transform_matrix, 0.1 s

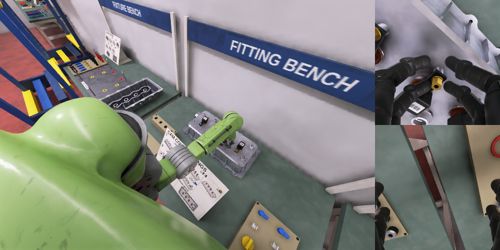R 147 -494 167, 0 0 -100, 42 91 0, 126, tips 18 -74 147, 18 74 147, -18 74 147, -18 -74 147. L 546 103 99, 14 -1 -99, -53 85 -8, 16, tips 18 16 146, 18 -16 147, -18 -16 147, -18 16 147. Base. Head 38 53. Camera 90 44 806, 47 37 -80, 61 -79 0
right matrix: -0.905 0.424 0.000 0.147 0.424 0.905 -0.003 -0.494 -0.001 -0.003 -1.000 0.167; gripper: 0.126; thumb: 0.018 -0.074 0.147; index: 0.018 0.074 0.147; middle: -0.018 0.074 0.147; ring: -0.018 -0.074 0.147
left matrix: -0.838 -0.528 0.138 0.546 -0.534 0.845 -0.010 0.103 -0.111 -0.082 -0.990 0.099; gripper: 0.016; thumb: 0.018 0.016 0.146; index: 0.018 -0.016 0.147; middle: -0.018 -0.016 0.147; ring: -0.018 0.016 0.147
base: 0.000 0.000 0.000
head: 0.662 0.925

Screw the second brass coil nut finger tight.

right matrix: -0.905 0.424 0.001 0.147 0.424 0.905 -0.004 -0.494 -0.002 -0.003 -1.000 0.167
left matrix: -0.473 -0.871 0.134 0.553 -0.880 0.476 -0.013 0.096 -0.052 -0.124 -0.991 0.100; gripper: 0.017; thumb: 0.019 0.016 0.147; middle: -0.018 -0.017 0.147; ring: -0.018 0.017 0.146
head: 0.659 0.924
